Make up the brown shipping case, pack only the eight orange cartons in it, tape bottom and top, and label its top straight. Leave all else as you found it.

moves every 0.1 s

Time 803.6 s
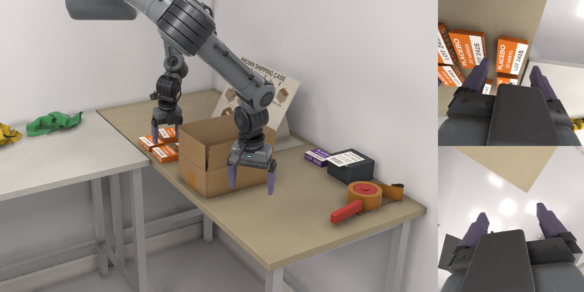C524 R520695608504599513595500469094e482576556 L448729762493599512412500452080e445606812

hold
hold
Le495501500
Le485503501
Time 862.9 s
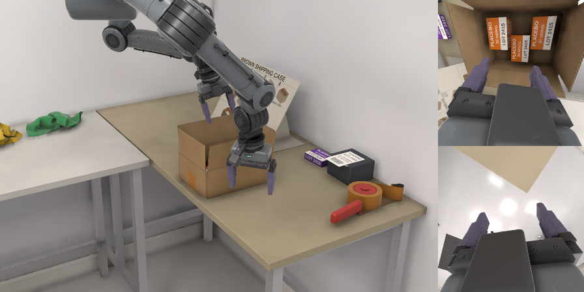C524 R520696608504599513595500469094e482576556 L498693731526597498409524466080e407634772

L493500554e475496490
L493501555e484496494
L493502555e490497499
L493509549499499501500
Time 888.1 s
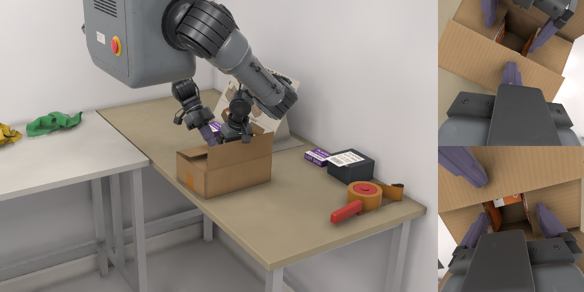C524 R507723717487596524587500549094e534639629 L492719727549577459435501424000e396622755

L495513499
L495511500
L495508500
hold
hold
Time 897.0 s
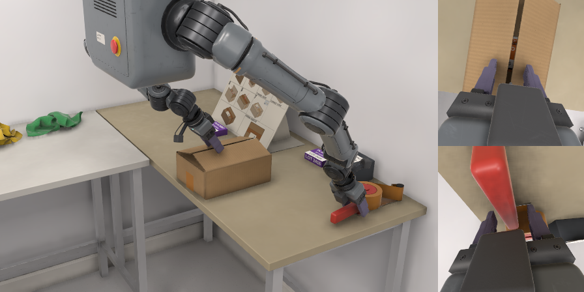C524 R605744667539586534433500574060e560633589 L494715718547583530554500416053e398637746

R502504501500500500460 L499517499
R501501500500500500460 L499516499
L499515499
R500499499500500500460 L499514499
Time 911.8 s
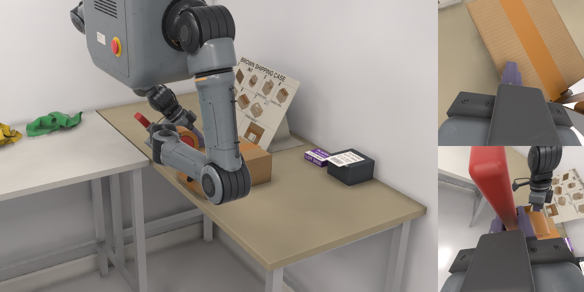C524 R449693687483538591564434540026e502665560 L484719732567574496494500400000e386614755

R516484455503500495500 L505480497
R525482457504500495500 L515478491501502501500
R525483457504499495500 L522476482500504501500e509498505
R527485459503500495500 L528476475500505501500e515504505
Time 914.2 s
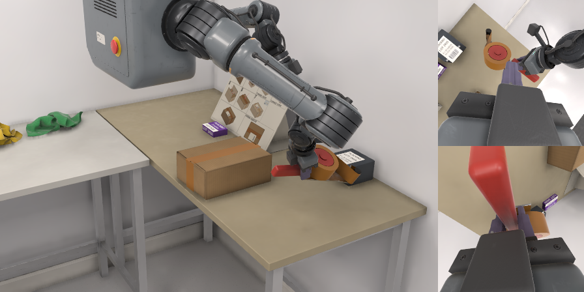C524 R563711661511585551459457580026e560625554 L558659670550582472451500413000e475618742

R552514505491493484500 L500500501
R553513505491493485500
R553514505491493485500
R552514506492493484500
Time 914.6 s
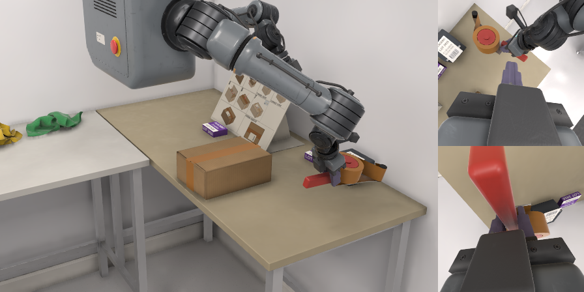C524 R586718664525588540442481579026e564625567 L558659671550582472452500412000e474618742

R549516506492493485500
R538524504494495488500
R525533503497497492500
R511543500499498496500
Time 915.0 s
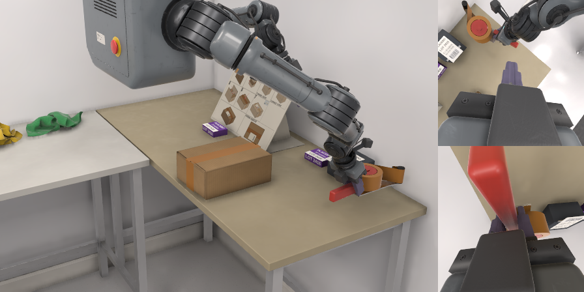C524 R604729666537587533434499575026e563629579 L558659671550582472452500412000e474618742

R503546500
R499532500
R498514500
R500506499
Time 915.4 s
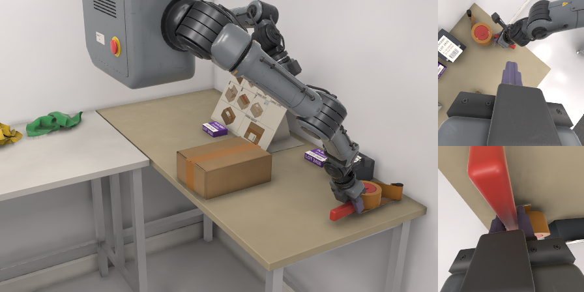C524 R604743667538587533433501574026e558635587 L558659671550582472452500412000e474618742

R500507500501501500534
hold
hold
hold
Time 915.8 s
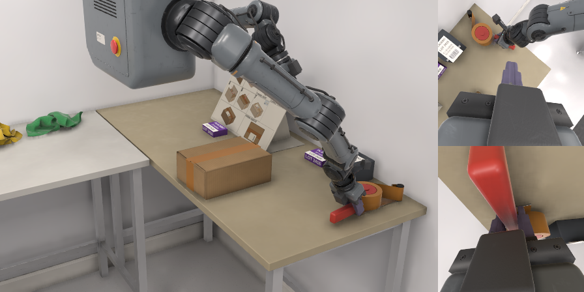C524 R605745667538586534434500575030e558636587 L558659671550582472452500412000e474618742

hold
hold
hold
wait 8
R499500500
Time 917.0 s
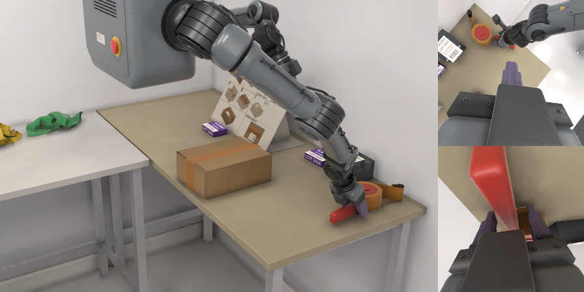C524 R604745667538586534434500575060e558636588 L558659671550582472452500412000e474618742

hold
hold
hold
R496487496
R491474492
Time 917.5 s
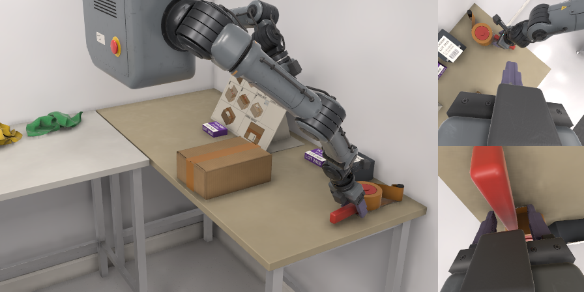C524 R603743666538586534434500575060e559635585 L558659671550582472452500412000e474618742

R490470490
R492472492501500501464
R503471499509503504500
R517470504517506506500
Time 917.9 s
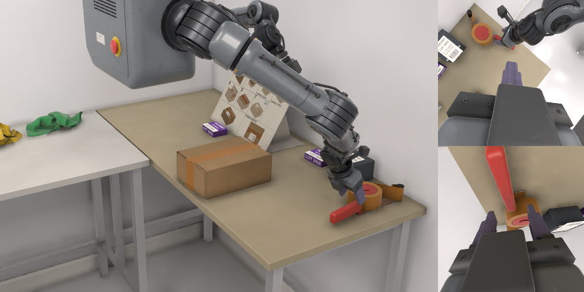C524 R601729663537585538436494576060e562629573 L558659671550582472452500413000e474618742

R522470504521508508500e502490478
R522470505522508508500
R523469506522508507500
R523470505522508508500
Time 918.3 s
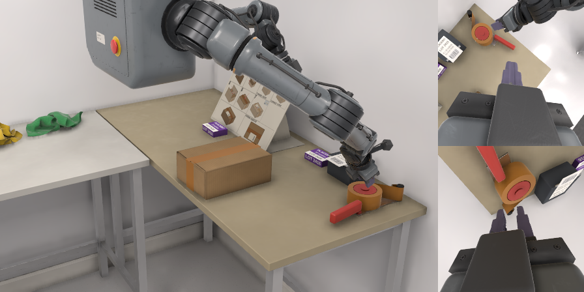C524 R611716666533573559448462576024e562626564 L558659671550582472452500413000e474618742

R523470504522508508500
R523469504521508507500
R522468504521508507500
R524468504522508508500
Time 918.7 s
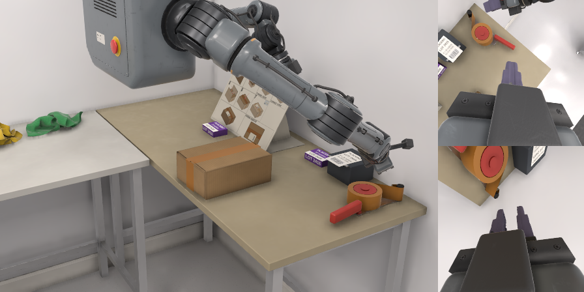C524 R621702668533555577464432564024e561626559 L558659671550582472452500413000e474618742

R524469503522508508500
R523468504521508507500
R523468503521508507500
R524468502522508507500
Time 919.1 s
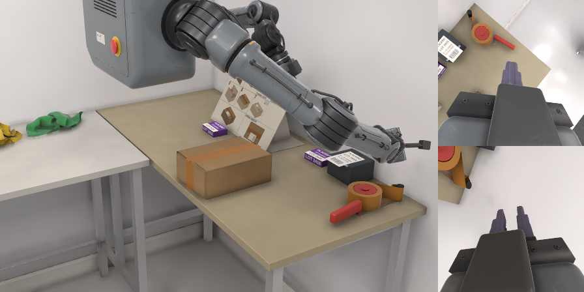C524 R632687669538532587480411541024e559629559 L558659671550582472452500412000e474618742

R524469502522508508500
R523469503521508508500
R522472502521508507500
R520482501520508507500
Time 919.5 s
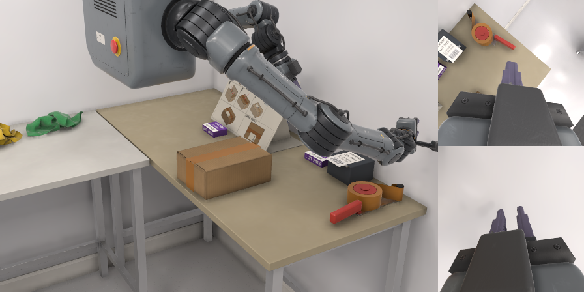C524 R642674670546508588495401511024e556635564 L559659671550582472452500412000e474618742

R513506500513505504500
R507525500
R503521500
R501507501
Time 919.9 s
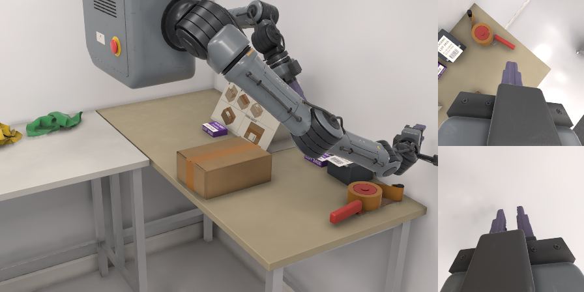C524 R646679670550500587499400500024e554640574 L558659671550582472452500412000e474618742

R500501500
hold
hold
hold
B500503499
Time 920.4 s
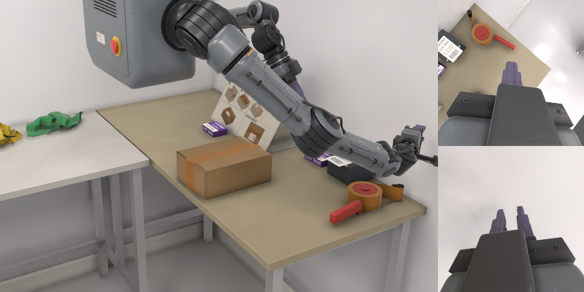C524 R646679670550500587499400500024e554640574 L558659671550582472452500412000e474618742

B498509498
B496519496
R499501501500500501500 B495529493
B494538491
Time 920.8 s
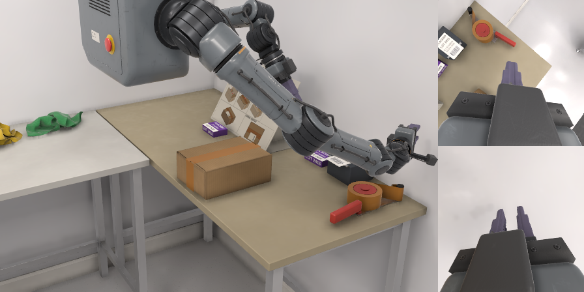C524 R642680673551500586500400500024e548640578 L554659675550582471450500413000e470618747

B492546489
R499500501 B490553488
B490558487
B490562486
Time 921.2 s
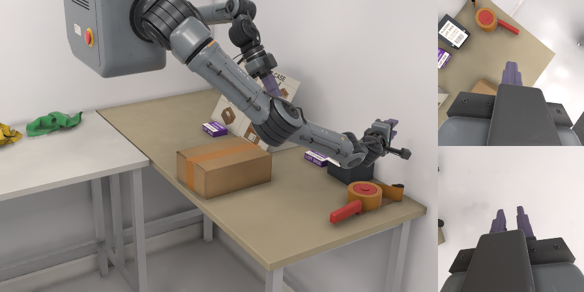C524 R627680683554500584500400500024e530640591 L539659688548582470447500415000e459618763

B489564485
B489565485
B489564485
B489562485
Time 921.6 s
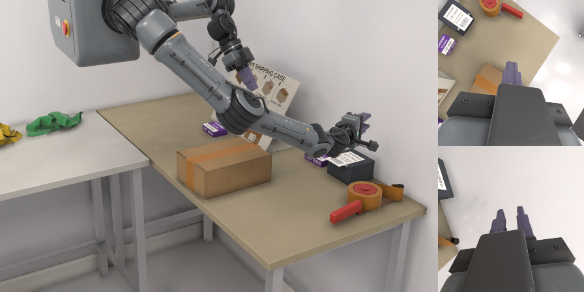C524 R609680696558500581500400500024e508640609 L522659705547582468443500418000e445618784

B490557486
B491552488
B492546490
B493539491
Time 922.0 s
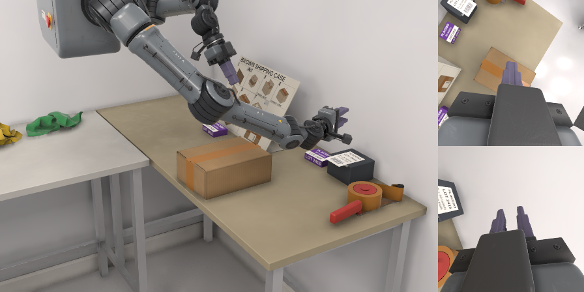C524 R595679708561500579500400500024e491640624 L508659720546582466440500420000e435618802

B495530493
B496520495
B498510497
hold
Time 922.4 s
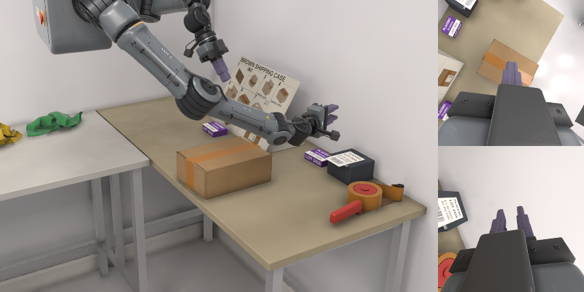C524 R589680713563500578500400500024e484640631 L502659726545582465439500421000e430618809

hold
hold
hold
hold
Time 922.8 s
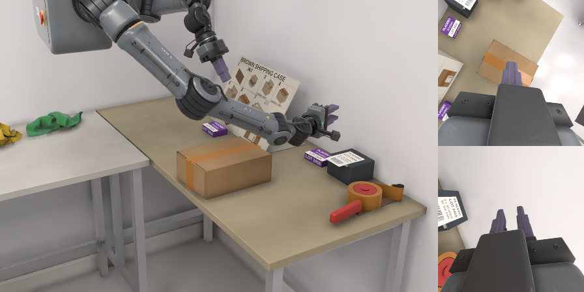C524 R590679712563500578500400500024e484640630 L503659726545582465439500421000e431618809

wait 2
R500503500e500503500 L500503500e500503500
R500508500e500508500 L500508500e500508500
R500514500e500514500 L500514500e500514500
R500519500e500519500 L500519500e500519500
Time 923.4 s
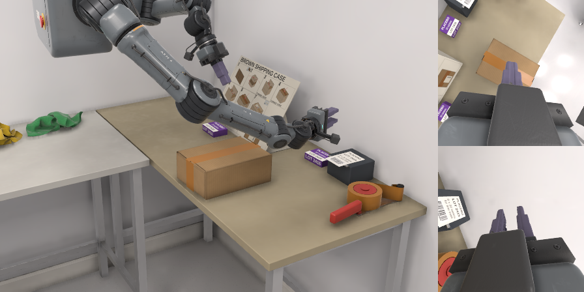C524 R590683712563500578500400500024e484643631 L503663726545582465439500421000e431621809

R500523500e500522502 L500523500e499522500
R500525500e500522504 L500525500e498523500
R500524500e500521503 L500524500e498523500
R500521500e500520501 L500521500e499521500
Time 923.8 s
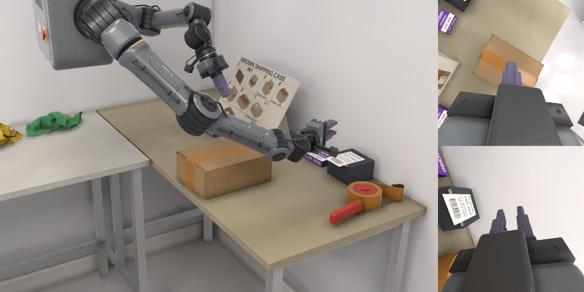C524 R590693712563500578500400500024e484653632 L503673726545582465439500421000e430632809

R500518500e500519499 L500518500e500519500
R500519500e500519499 L500518500e500518500
R500521499e500520500 L500520500e500519500
R500519500e500520499 L500519500e500519500
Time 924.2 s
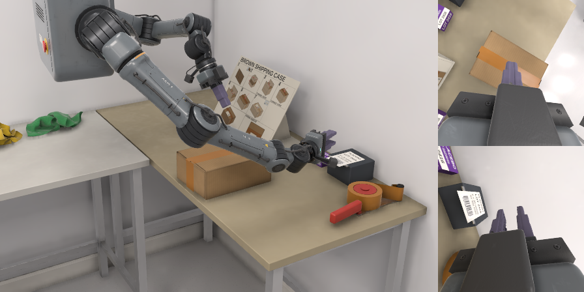C524 R590703712563500578500400500024e484662632 L503683726545582465439500421000e430640809

R500518500e500519499 L500519500e500519500
R500520500e500519500 L500519500e500520500
R500520500e500520500 L500520500e500520500
R500519500e500520499 L500519500e501519500
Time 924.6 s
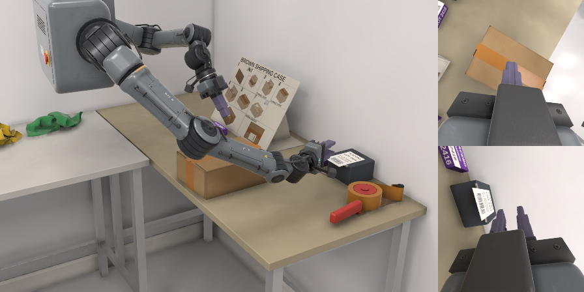C524 R590712712563500578500400500024e484671632 L503692726545582465439500421000e430649809

R500519500e500520499 L500519500e501519500
R500520500e500520500 L500520500e500521500
R500520500e500520500 L500520500e500520500
R500519500e500520499 L500519500e501519500
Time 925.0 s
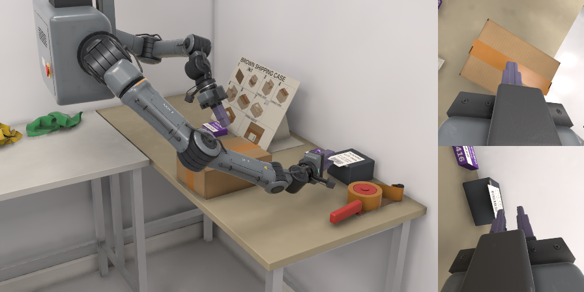C524 R590721712563500578500400500024e484680632 L503700726545582465439500421000e430658809

R500515500e500519496 L500516500e502518500
R500511500e500515495 L500511499e502514500
R500505500e500507498 L500505499e501507500
hold
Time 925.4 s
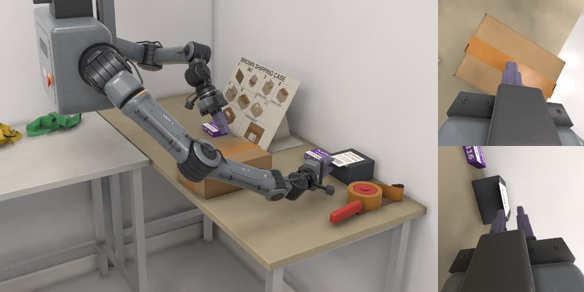C524 R590725712563500578500400500024e484686630 L503705725545582465439500421000e431664809

hold
hold
hold
R509508504500501500500
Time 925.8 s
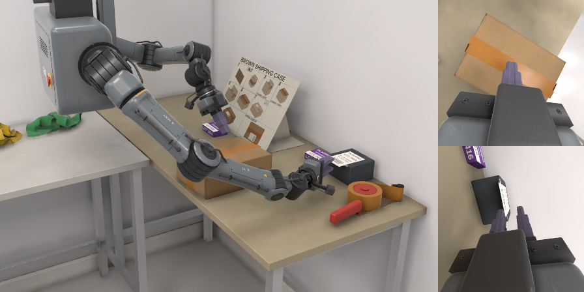C524 R590725712563500578500400500024e484686630 L503705726545582465439500421000e431664809

R517514509
R516510514500501500500
R512504512
R510502510
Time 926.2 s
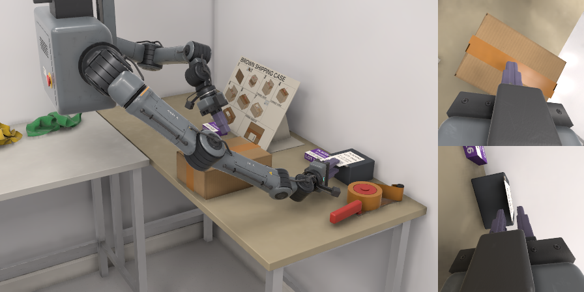C524 R596729717564500577500400500024e487685647 L503705726545582465439500421000e431664809

R509501509
R506500507
R502500503
hold
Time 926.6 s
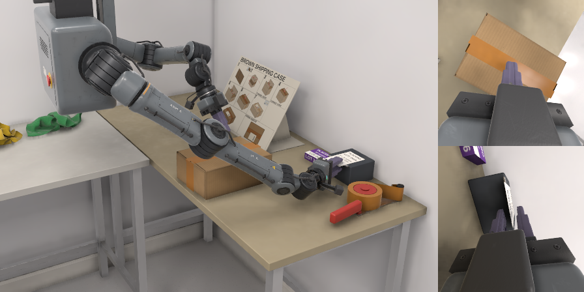C524 R599730720564500577500400500024e489681657 L503705726545582465439500421000e431664809

R499501499500500500476
R500500500
hold
hold
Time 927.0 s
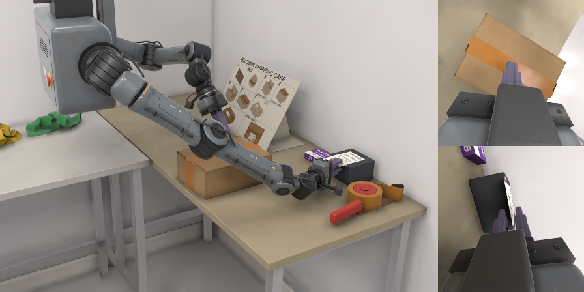C524 R599730720564500577500400500011e489681657 L503705726545582465439500421000e431664809

L500500500
hold
hold
hold
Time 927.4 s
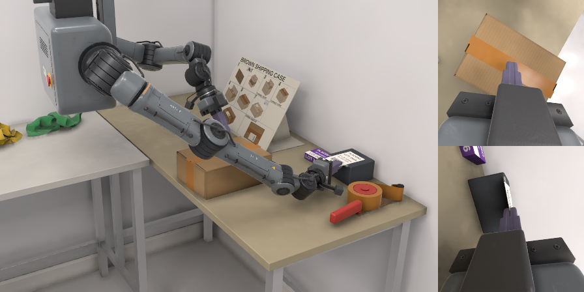C524 R599729720564500577500400500000e489681657 L503705726545582465439500421000e431664809

R500499500
R498493498
R493486496
R489483493
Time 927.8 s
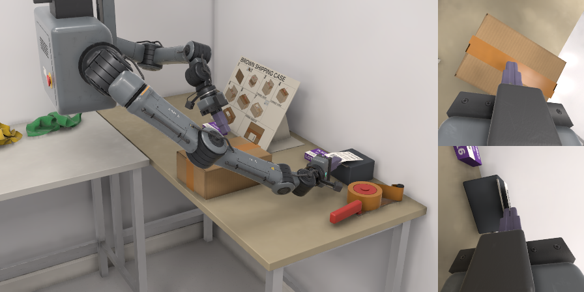C524 R597725719564500577500400500000e488684647 L503705726545582465439500421000e431664809

R487479492e496498454
R485475494e497493456
R479477493
R471481492
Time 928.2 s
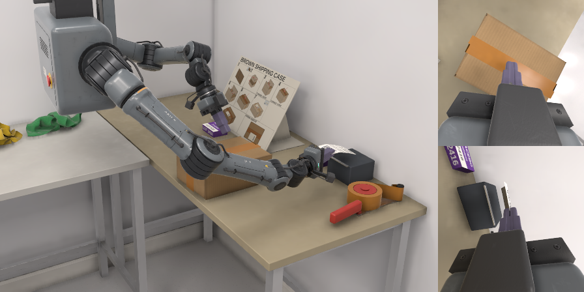C524 R589716715564501577500400501000e486682626 L503705726545582465439500421000e431664809

R461486492
R453491493
R449494493501498500500
R448494493
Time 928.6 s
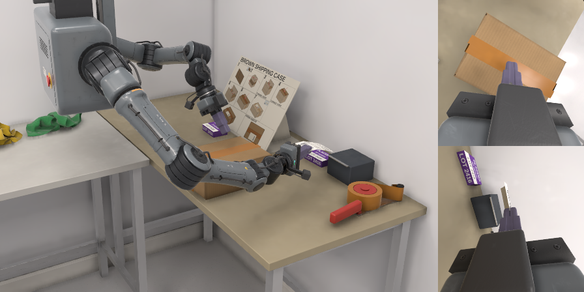C524 R568712711563501577501400500000e478680608 L503705726545582465439500421000e431664809

R449493492
R450494492
R449494493
R449494493500499499500
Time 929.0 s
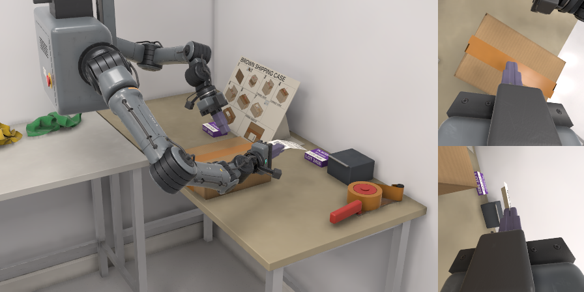C524 R548710707563501578501400500000e470676595 L503705726545582465439500421000e431664809

R450494492e488486479
R450495492500499500500
R450495492501499500500
R449495492
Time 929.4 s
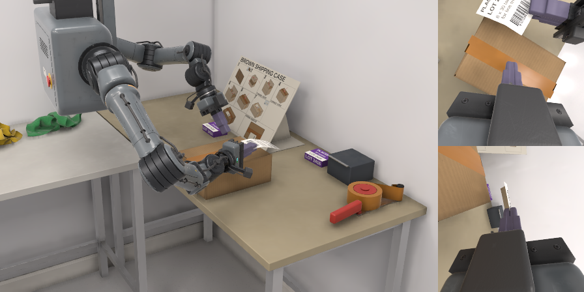C524 R522707703562500578500400500000e464670586 L503705726545582465439500421000e431664809

R449495492500499500500
R450495493
R455498494500499499500
R460503495501499499500
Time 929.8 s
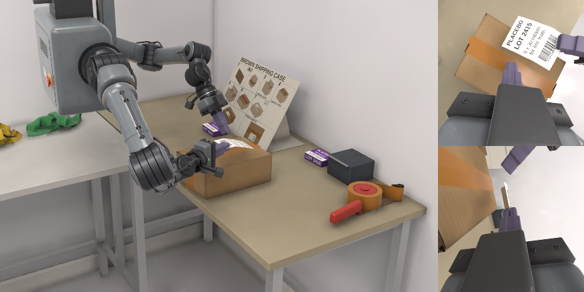C524 R501705699561501579500400501000e458667580 L503705726545582465439500421000e431664809

R473510499
R487517503
R496522506
R499524506
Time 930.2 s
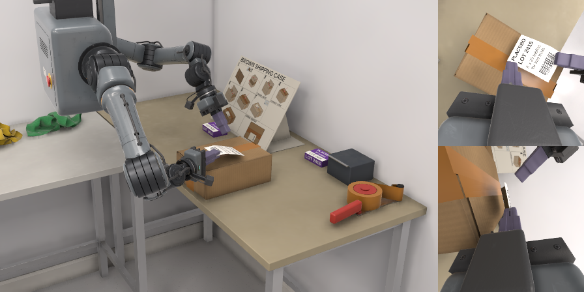C524 R495714700561500579500400500000e454672582 L503705726545582465439500421000e431664809

R500516504
R500506501
hold
hold
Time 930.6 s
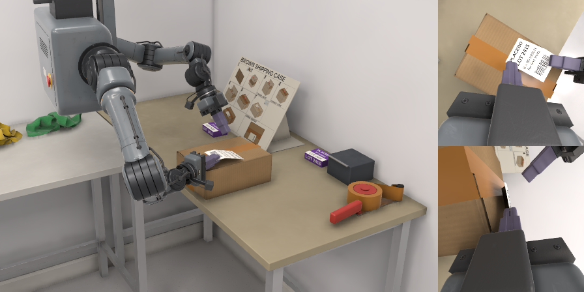C524 R495716701561500579500400500000e453675583 L503705726545582465439500421000e431664809

hold
hold
hold
R501499499
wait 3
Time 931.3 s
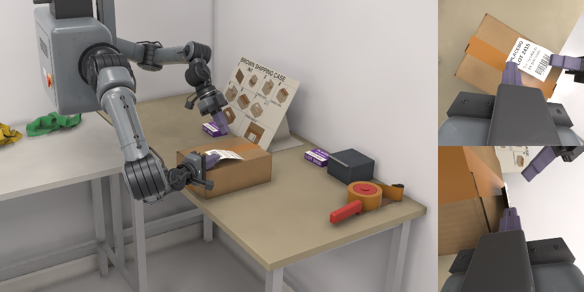C524 R495716701561500579500400500000e453675583 L503705726545582465439500421000e431664809

L509507488
L518514476
R501500499 L521516470
L518516473
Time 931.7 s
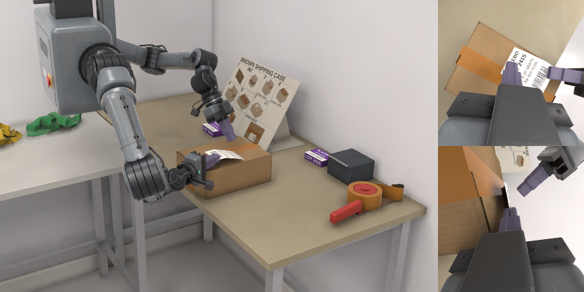C524 R495716701561500579500400500000e453675583 L509710717545582465439500421000e436666801

L511521485
L503525496
L499519501
L500510501
